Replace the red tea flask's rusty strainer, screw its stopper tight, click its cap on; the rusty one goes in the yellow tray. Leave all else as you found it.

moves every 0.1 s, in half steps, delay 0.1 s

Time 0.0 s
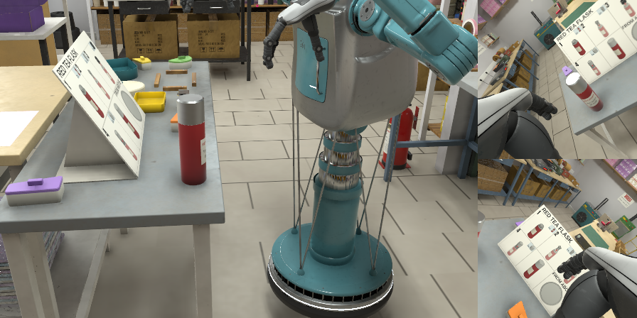C526 R478551572500600500406500466096t515488623i521606624m504606625e486517651 L526566495500600500594500534096t515512623i521394624m504394625e603563488

hold
B502502502
B508508508
B516517517
B524526525
B531533531
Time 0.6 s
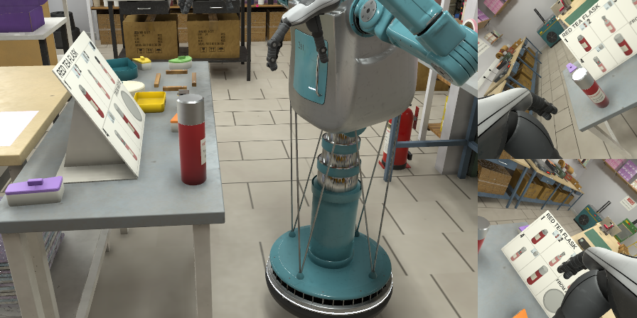C526 R477551555500600500408500461096t515488623i521606624m504606625e481517638 L529566481500600500592500539096t515512623i521394624m504394625e606563481

B537539537
B540543541
B542546544
B543547545
B543547545
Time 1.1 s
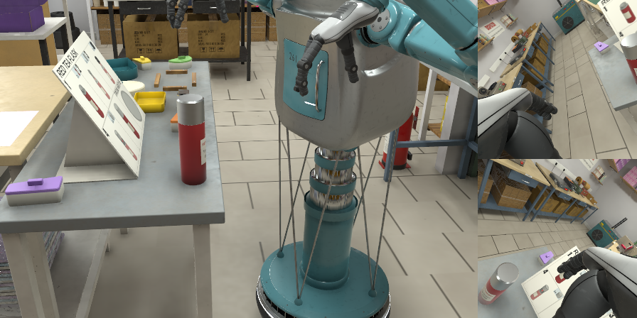C526 R478551507500600500416500446096t515488623i521606624m504606625e469517591 L541566442500600500584500554096t515512623i521394624m504394625e617563455

B541545543
B538541540
B534536535
B528530529
B521522522
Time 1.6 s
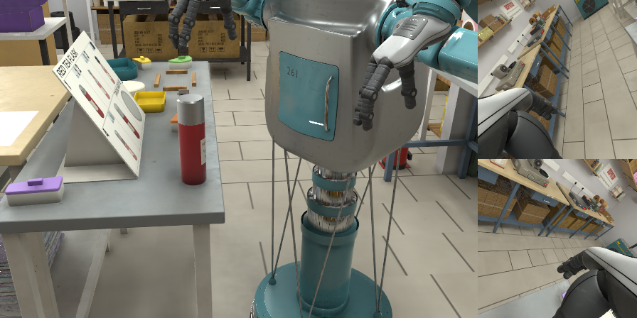C526 R484552470500600500423500436096t515488623i521606624m504606625e464517547 L555566414500600500577500564096t515512623i521394624m504394625e631563434

B513514514
B506506506
hold
hold
hold
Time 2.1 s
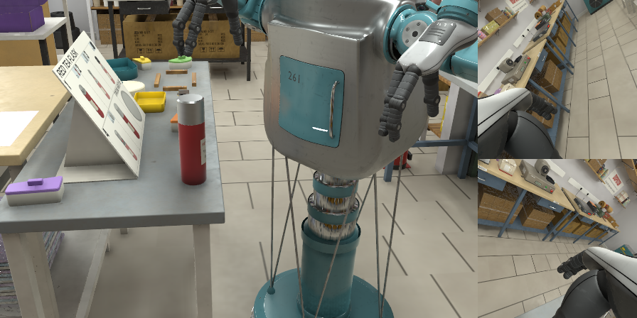C526 R486551463500600500425500434096t515488623i521606624m504606625e464517540 L558566409500600500575500566096t515512623i521394624m504394625e633563431

hold
hold
hold
E499500
E485501
E459504
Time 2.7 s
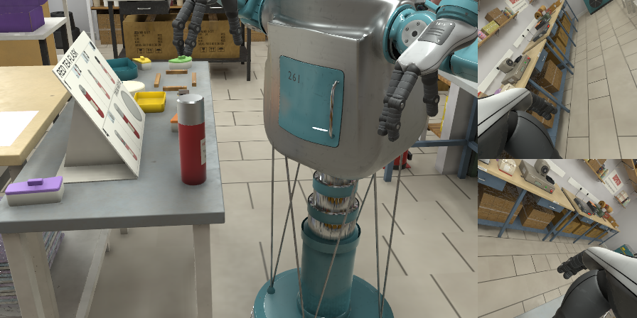C526 R486551463500600500425500434096t515488623i521606624m504606625e464517540 L558566409500600500575500566096t515512623i521394624m504394625e633563431

E425508
E394511
E372513
E363514
E369513
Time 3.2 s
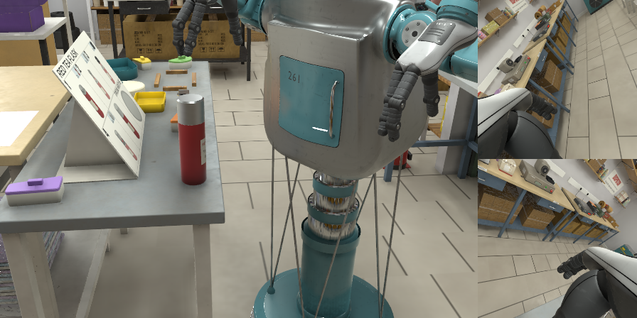C526 R486551463500600500425500434096t515488623i521606624m504606625e464517540 L558566409500600500575500566096t515512623i521394624m504394625e633563431

E387511
E418508
E453505
hold
hold
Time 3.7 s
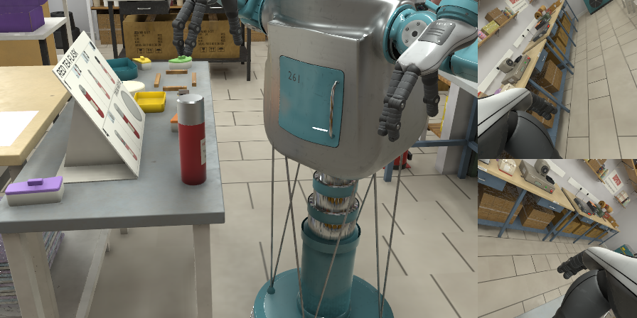C526 R486551463500600500425500434096t515488623i521606624m504606625e464517540 L558566409500600500575500566096t515512623i521394624m504394625e633563431

hold
hold
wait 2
Re503492505
Re514470513
Re526448523
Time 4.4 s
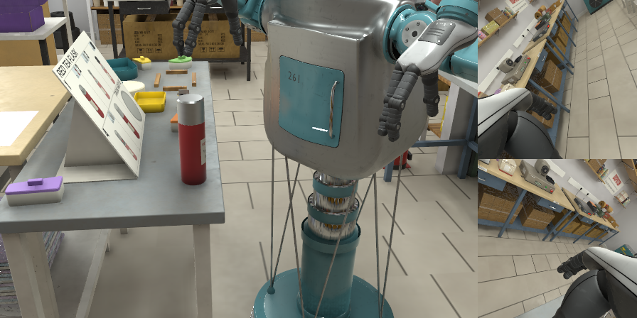C526 R486552463500600500425500434096t515488623i521606624m504606625e465514541 L558566409500600500575500566096t515512623i521394624m504394625e633563431

Re533440529
Re539442528
Re544446525
Re551450522
R500500500501500496500t500503501i500497501m500497500e541462518 L496502501t500497501i500503501m500503500
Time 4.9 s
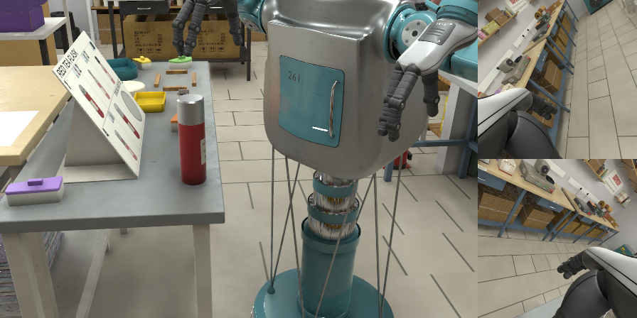C526 R486552463500600500425500434096t515488623i521606624m504606625e476499548 L558566409500600500575500566096t515512623i521394624m504394625e633563431

R493502503501504482500t500508501i500492501m500491500e494498509 L482510507503498507500t500496501i500505501m500505500
R487506504501510464500t500512501i500489501m500488500 L462520515507494516500t500495501m500505500
R481506504501514441500t500506500i500495500m500490500 L435536522514490525500t500496501i500503500m500504500
R482504507500516425500t500504500i500496500m500495500 L417546529518488532500t500493501i500504501m500502500
R485498505498516416500t500504500m500499500 L410552536522486535500t500499500i500501500m500501500
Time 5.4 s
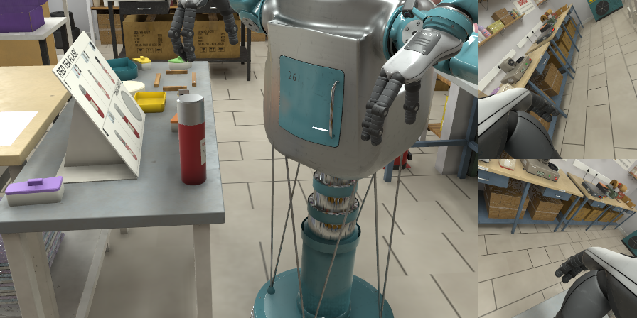C526 R485552464540592499426532441081t515498624i521595625m504594625e465506550 L545573414483598508570506571090t515505625i521401625m504400625e631568430

R487494502494514415500t500513501i500491501m500497500 L407554539523486537500m500501500
R488492498490512417500t500502500i500499500m500499500 L408556543527486538500
R491494496485512418500t500507500i500496500m500496500 L409556548529486540500
R493496497483510417500t500495499i500503499m500501500 L411554552531488541500
R494498499481510417500m500501500 L415552559533488539500
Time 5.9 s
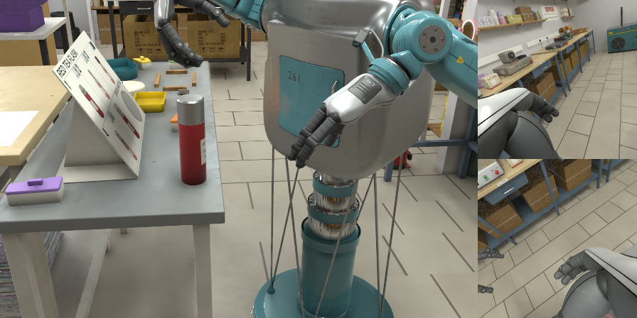C526 R484549463589544487457570443069t515506625i521590626m504591625e447528557 L522586425453584525559509580090t515506624i521401625m504401625e621588432

R492502500481514419500t500495500e454602538 L420552566535490539500
R491506504481516419500e463606546 L423550573535492541500
R490508508481520419500 L430548580535496541500
R487508514483524421500 L436544588535498539500
R484508517488530422500 L445540595534502537500
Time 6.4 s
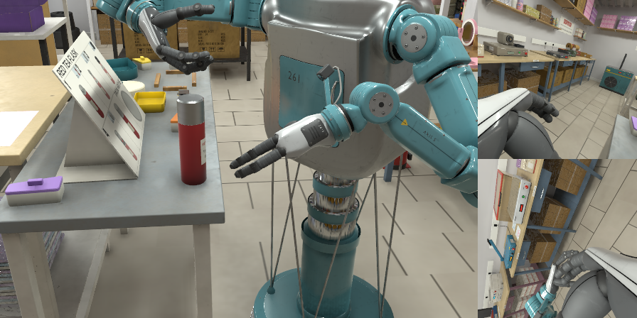C526 R481546464588463470507573432076t515501625i521593625m504592625e437557568 L499599447423546545551501586090t515506624i521401625m504401625e610616452

R484508521495534422500 L452538601530504534500
R481510525503538423500 L460534604527508532500
R479512524512540427500 L465532607523510529500
R479514523525538432500 L471528607517512526500
R480516521535536435500 L477526599512512523500
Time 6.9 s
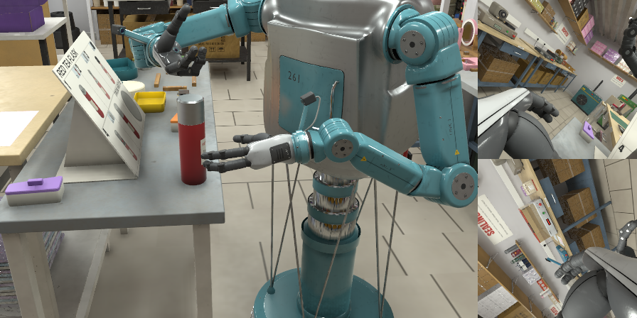C526 R473548469531424442529565430076t515501625i521593625m504592625e440579584 L488606476419511558558497581090t515506624i521401625m504401625e607629480

R484520517548534442500e492470533 L483518576507510518500
R491528513559528448500e482430517 L488512551504508511500
R498532510568522456500 L493506525
R498530510573520461500
R499524516575518468500 L502502500500500500500
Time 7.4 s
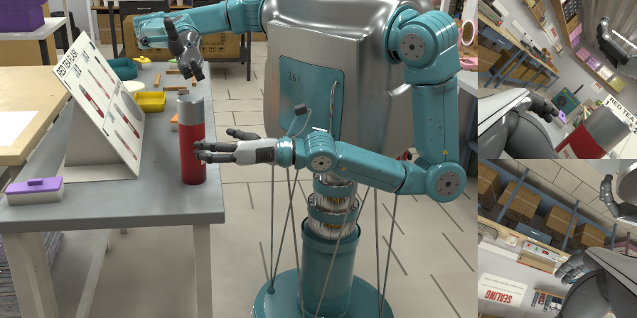C526 R469556471484464408547579460076t515501625i521593625m504593625e436559588 L485608488422502562562500578090t515506624i521401625m504401625e606630485

R500520520577516470500e506380477
R501514527579516472500 L500500498
R504508531579516472500
R505504538579516472500
R507504540579518470500 L500500500
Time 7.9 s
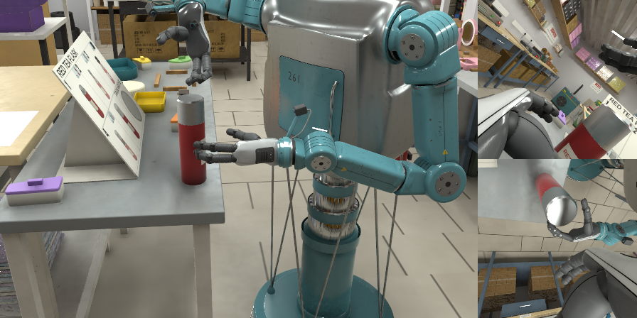C526 R468563478469530410563578504076t515501625i521593625m504593625e439534580 L485608488422502562562500578090t515506624i521401625m504401625e606630485

R509510540577518468500
R507520540576518464500e516480436
R503532537575518461500e514494436
R502542533573520461500
R499548526566518462500
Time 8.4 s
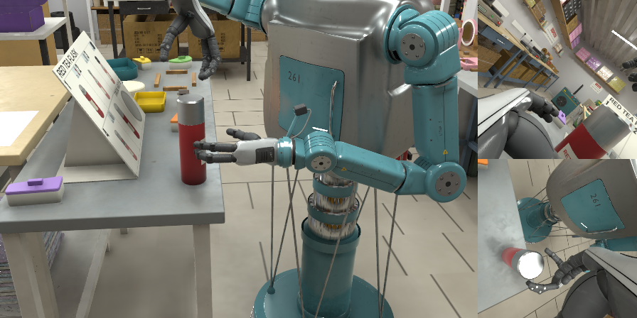C526 R470570492478588458585539536076t515501625i521593625m504593625e443530565 L485608488422502562562500578090t515506624i521401625m504401625e606629485

R498548520558516464500
R499538516544512472500
R500526510530508481500e505518476
R499514504514504490500e503508484
R500504502504502499500
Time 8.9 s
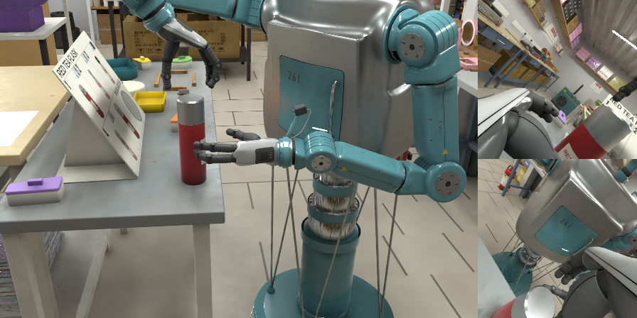C526 R471580498500600499594500534076t515501625i521593625m504593625e444538555 L485608488422502562562500578090t515506624i521401625m504401625e606630485

hold
hold
R500516498 L483500513
R501534496 L466500528500500502500
R500546498 L449498541
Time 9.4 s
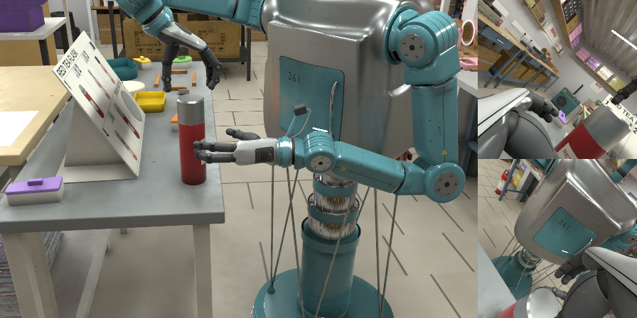C526 R471582498500600500594500534076t515501625i521593625m504593625e443540555 L483608490422502562562500578090t515506624i521401625m504401625e603631488

R500546500 L442500546
R500540500e497512504 L442500548
R500530500e498510500 L447500543
R500516500e498506500 L461500533e459498521
L473502523e475500503
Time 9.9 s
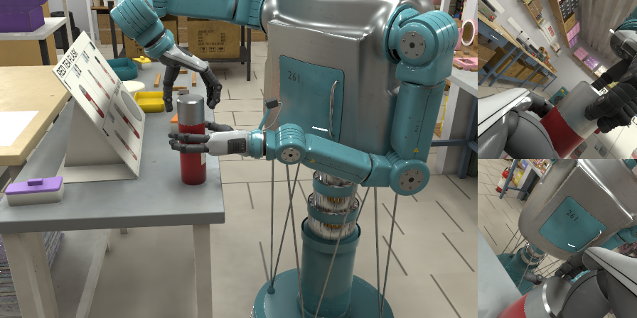C526 R471593498500600500594500534076t515501625i521593625m504593625e443544555 L468608501422501562562500578090t515506624i521401625m504401625e589631499

L486498511e486498499
Le494500501
hold
hold
Rt500502500i500496500m500497500 Lt500497500i500503500m500503500
Rt500508500i500491500m500492500 Lt500492500i500509500m500509500
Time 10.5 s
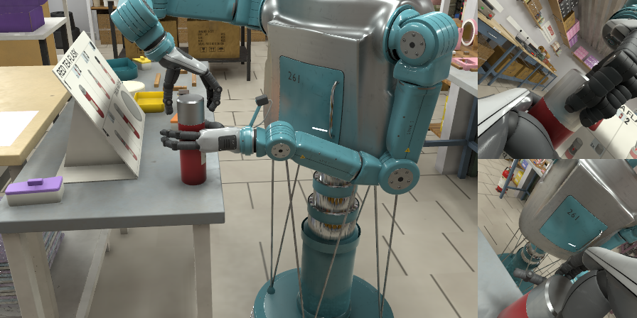C526 R471593498500600500594500534074t515502625i521591625m504591625e443543555 L465608503422501562562500578086t515504625i521403625m504402625e587631498

Rt500511500i500487500m500488500 Lt500488500i500512500m500512500
Rt500511500i500487500m500488500 Lt500489500i500512500m500512500
Rt500510500i500488500m500488500 Lt500489500i500512500m500512500
Rt500498500i500499500m500495500 Lt500489500i500498500m500512500
Rt501511499i500494499m500498499 Lt500490500m500512500
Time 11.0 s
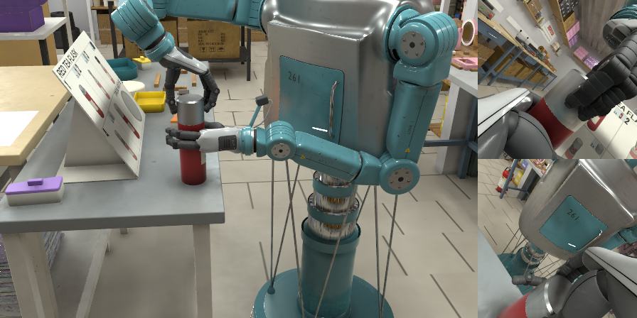C526 R471593498500600500594500534055t515510625i521579625m504579626e443543555 L465608503422501563563500578054t516487625i521414625m504422625e587631498

Rt501525496i499486498m500495498 Lt500490500m500512500
Rt502535492i499480496m500491497 Lt500491500m500512500
Rt502532493 Lt500490500m500512500
Rt503533492i499476495m501486497 Lt500490500m500505500
Li500501500m500501500
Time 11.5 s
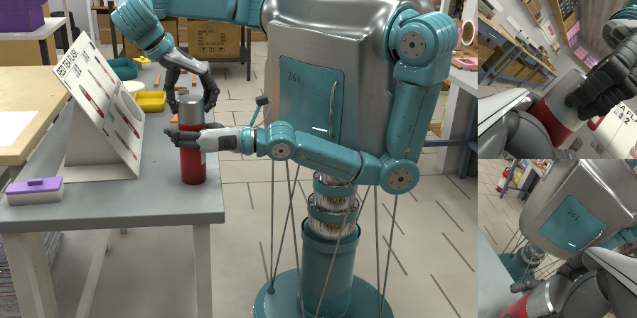C526 R471593498500600500594500534051t515514624i521579625m504580625e443543555 L465608503422501562562500578035t516474625i521411625m504436626e587631498

Lt500496498i500506500m500502498
Lt501487495i500514500m500507497
Lt502476490i499520498m500511495
Lt502477491i499517498m500510496
R500498500 Lt502477491i500514498m500513496
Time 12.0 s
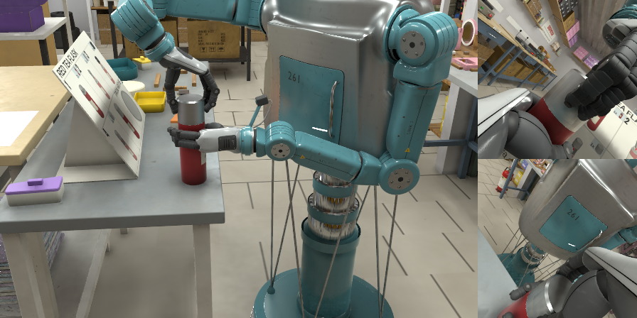C526 R471593498500600500594500534051t516513624i522579625m504580625e443543555 L465608503422501563563500578019t516465621i520425624m504439623e587631498

R500496500 L502502500i500510499
R500492500 L502506500i500508499m501511497
R500488500 L500508500i500507500
R500486500 L500510500
R500488500 L500510500
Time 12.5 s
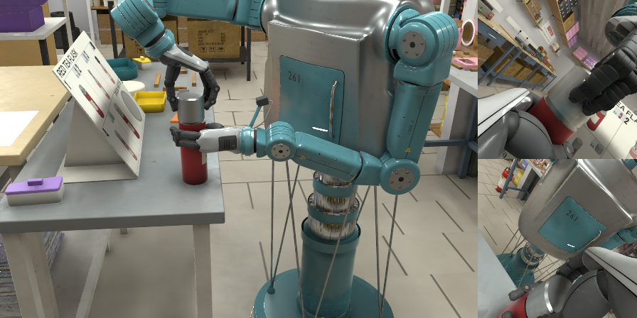C526 R471591498500600500594500534051t516513625i522578625m504579625e443543555 L466608503422501562562501578019t517467622i521426624m505441623e587631498

R498488498
R498486498
R498484500 L498506500t499477491m500509497
R500480500 L500504500
R500474500 L500502500
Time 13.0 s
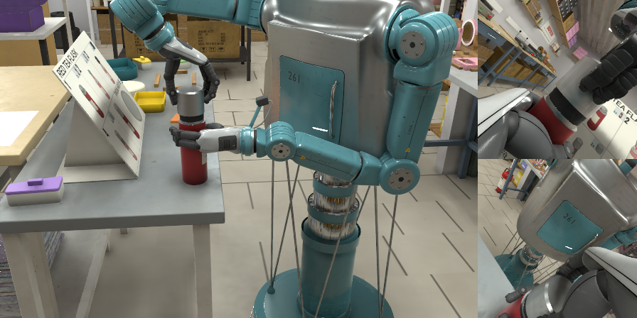C526 R471586498500600500594500534051t516513624i522579625m504579625e443541555 L466608503422502562562501578019t517467622i521426624m504441623e587631498

R500462500 L500500500
R498458500e507476497
R500472500e506478501
R500490500e502492498
hold
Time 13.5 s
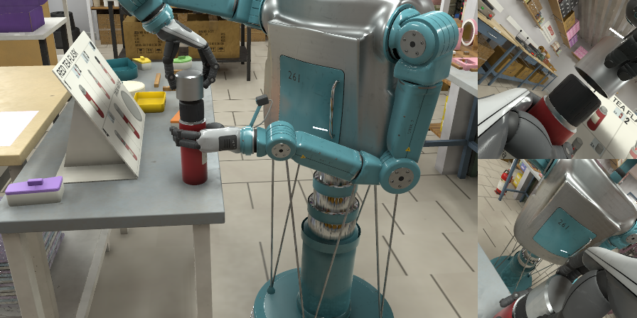C526 R471579498500600500594500534051t516513624i522578625m504579625e444537555 L466608503422501562562500578019t516467622i521426624m504441624e587631499

hold
R490486510500504500500
R475478526500510500500
R450488547500522500500 L498500500
R433510562500534500500e472510590
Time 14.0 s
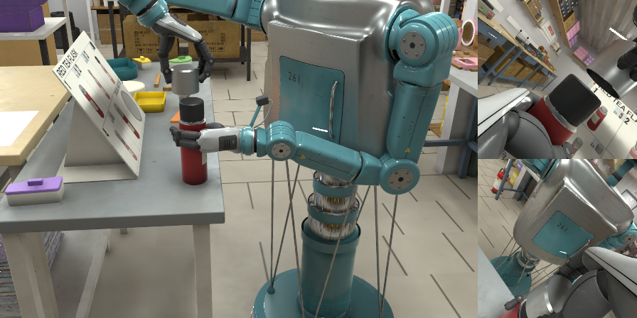C526 R464577505500600500597500522051t516513624i522578625m504579625e442537562 L466608503422501562562500578019t516467622i521426624m504441623e587631499

R433542564500544500500e474520603
R442568558500550500500e479532598
R450586547500554500500e486540593
R454592538500558500500e494542586
R461598531500558500500e499542577
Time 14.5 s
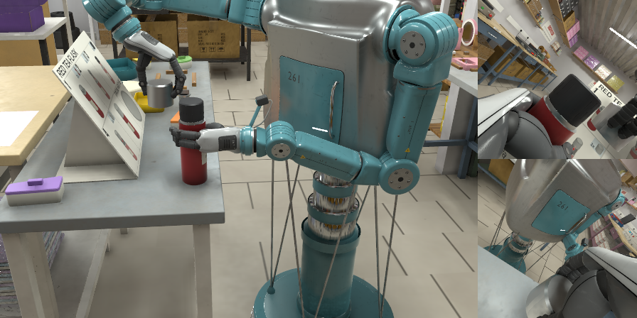C526 R449597518500600500596500473051t516513624i522578625m504579625e437545588 L465608503422501562562500578019t516467622i521426624m504441624e587631498

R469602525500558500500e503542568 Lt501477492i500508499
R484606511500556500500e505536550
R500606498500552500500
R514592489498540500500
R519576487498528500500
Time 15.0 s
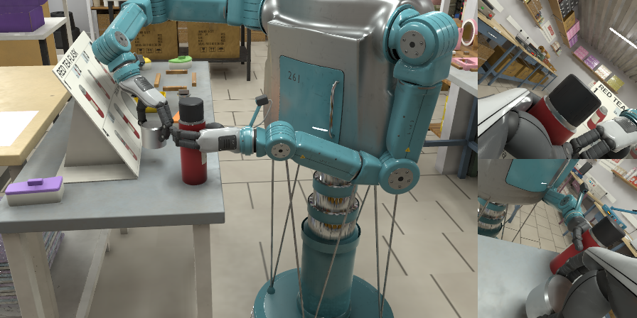C526 R447622519500600501577500436051t516513624i522578625m504579625e437555599 L465608503422501562562500578019t516468622i521427624m504441624e587631498

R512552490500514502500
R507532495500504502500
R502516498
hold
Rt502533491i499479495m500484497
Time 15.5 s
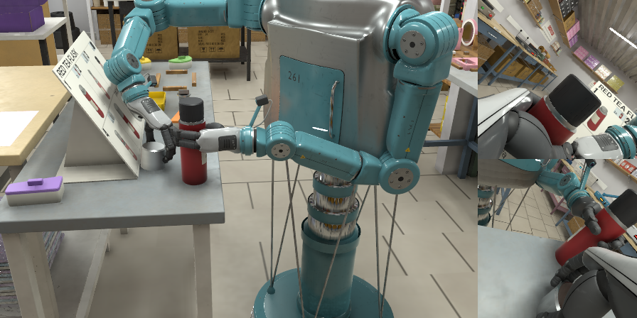C526 R449630518500600500573500431011t517538619i521559621m505569623e437559599 L465608503422501562562500578019t516468622i521427624m504441624e587631498

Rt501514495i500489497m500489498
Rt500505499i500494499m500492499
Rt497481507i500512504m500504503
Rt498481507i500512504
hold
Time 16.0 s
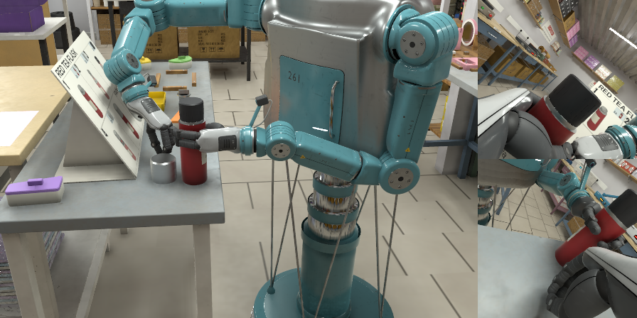C526 R449630518500600500573500431016t516533623i521563624m504565624e437559599 L465608503422501562562500578019t516468622i521427624m504441624e587631498

R500496500t500492502i500505501m500504501 Lt500478493
R500478500t500491500i500508500m500508500
R500456500500504500500t500487500i500512500m500512500e502476511
R500436500500514500500t500483500i500516500m500516500e504468519
R500426500500530500500t500482500i500517500m500517500e508466530
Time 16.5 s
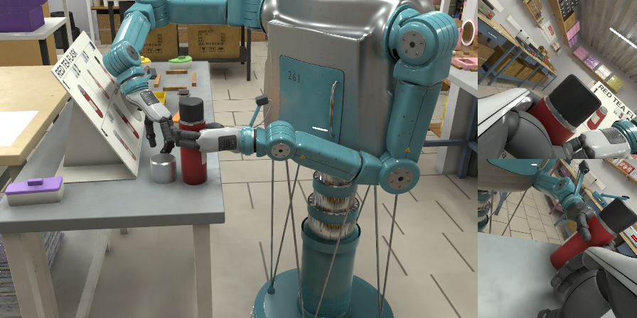C526 R449621518499600500570501428048t515516625i521578625m504579625e438554601 L465608503422501562562500578019t515468622i521427624m504441623e587631498

R503422496500558500500e514464543
R505422495500578500500e518464552
R507430493498582498500e517464540
R508440491498580498500
R512446490500580498500
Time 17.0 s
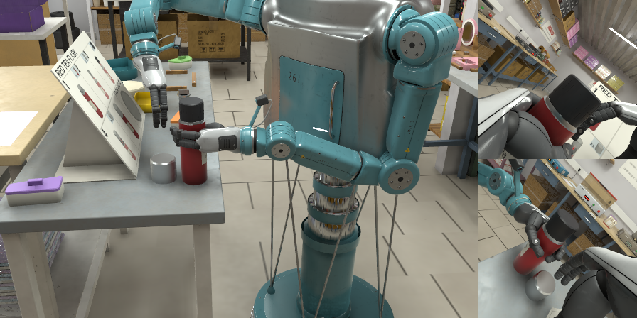C526 R450602517500600500513500401072t515503624i521590625m504590625e442545611 L465608503422501562562500578019t515468622i521427624m504441623e587631498

R515448487500580500500
R516450483500582500500
R518450479498588500500
R523452476498590500500e497432410
R528456471500590500500e506418385
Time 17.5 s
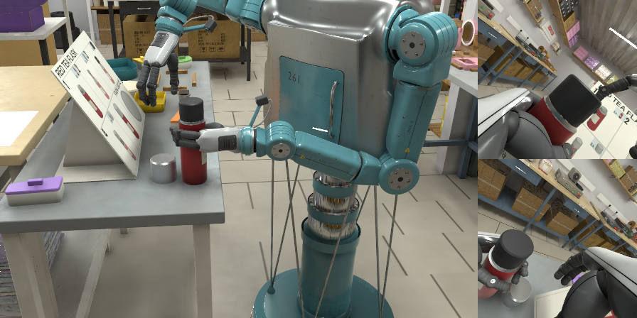C526 R456588511500600500433500426072t515503624i521590625m504590625e441533599 L465608503422501562562500578019t515468622i521427624m504441623e587631499

R533460466500592500500e517420367
R538468460500592500500e532430355
R545478456500592500500e547440352
R552488451500590500500e559460351
R549510455500580500500e564476370
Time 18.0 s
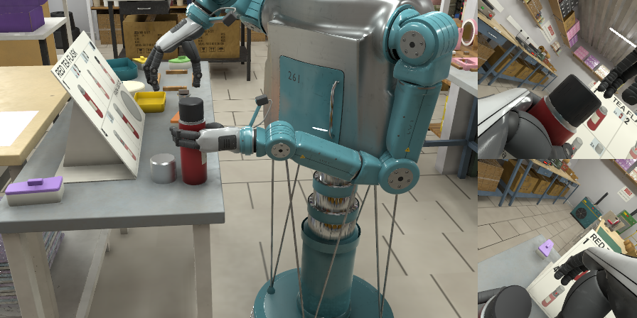C526 R467581500500600500400500499072t515503624i521590625m504590625e451516562 L466608503422501562562500578019t515468622i521427624m504441623e587631499

R537538464500562500500e558488399
R520552479500538500500e535504435
R508554491500516498500e511518463
R502540498e497520483
R500518500498500500500e495512495
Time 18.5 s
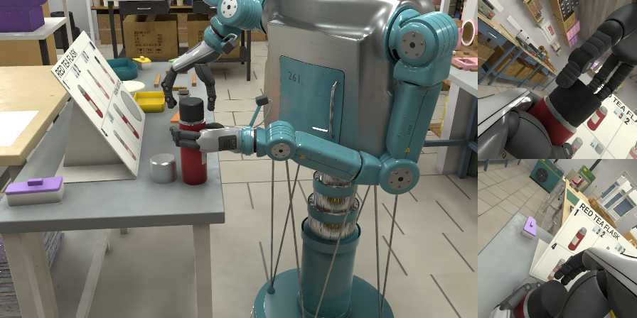C526 R471592496500600501403500523072t515503624i521590625m504590625e459517546 L465608503422501562562500578019t515468622i521427624m504441623e587631499

Re498502500
hold
hold
Rt500506500i500494500m500494500
Rt500511500i500489500m500489500
Rt500512500i500488500m500488500 Lt502477493
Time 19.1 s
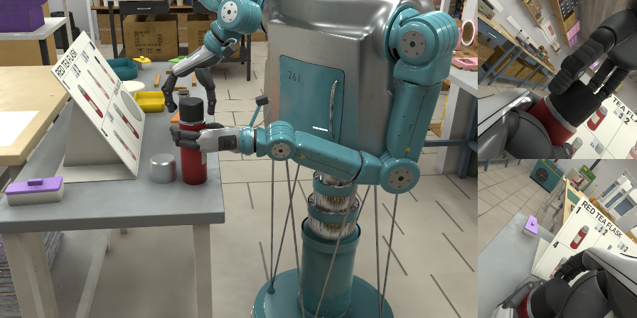C526 R472593496500600500403500523062t515508624i521585625m504585625e459517545 L465608503422501562562500578019t515468622i521427624m504441623e587631498

Rt500511500i500488500m500488500
Rt500510500i500488500m500488500
Rt500501500i500499500m499500500
Rt500510499i500494499m500498499
Rt501523495i500487497m500494497
Rt502532492i499479495m501489497
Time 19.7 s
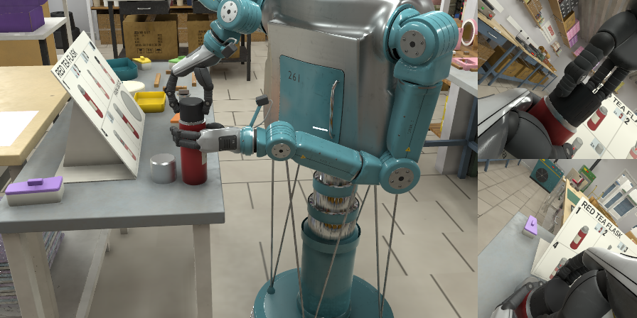C526 R471593496500600500403500523045t515517624i521576625m504577625e459517546 L466608503422501562562500578019t516468623i521427624m504441624e587631499

hold
R500500500500488500500t502532491i499477494m500486497
R502500500500466500500
R502500500500436500500
R502500500500408500500e467496565
R504500503500394500500
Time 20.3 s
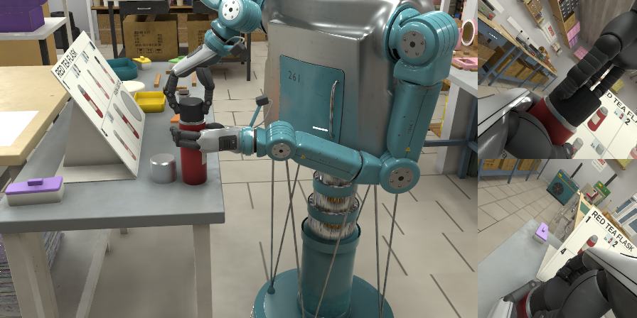C526 R472593496500600500400500490044t520517624i520576625m503576625e454517554 L466608503421501562562500579019t516468623i521427624m504441624e587631499

R504500503500388500500t496532491i500477494
R504500503500388500500e451528607
R503500505500388500500
R501500506500394500500 Lt501477492i500507499m500508498
R499500506500406498500e486522575
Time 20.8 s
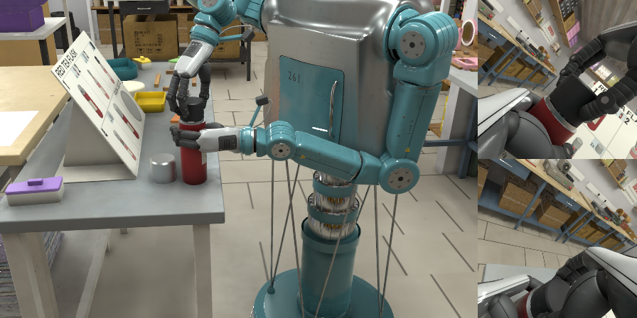C526 R473593497499600500457500410044t515517624i521576625m503577626e443524580 L466608503422501562562501578019t516468623i521427624m504441624e587631499

R499502504502416498500
R499502504502420498500
R497500504500424498500e482548519
R495500503500426498500e475576503
R498500502502420498500e472594485 Le503500496
